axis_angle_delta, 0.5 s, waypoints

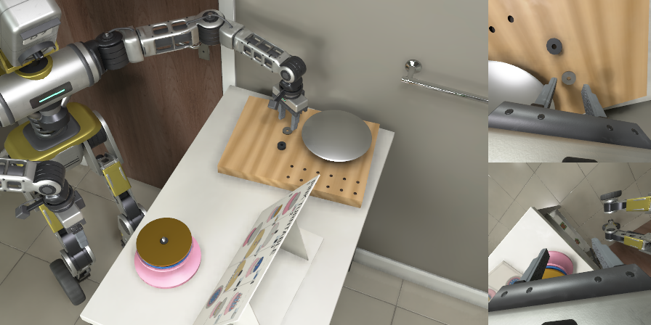R 441 -141 172, 1 1 -100, -100 0 -1, 82. L 434 576 81, -1 0 -100, -100 3 1, 48. Base. Camera 1268 -266 1307, -50 40 -77, 63 78 -1

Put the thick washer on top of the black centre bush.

right position: 0.0 0.0 0.0
left position: 0.1 -0.1 -1.1; rotation: 0.92 0.31 0.23 0.2
base: 0.0 0.0 0.0
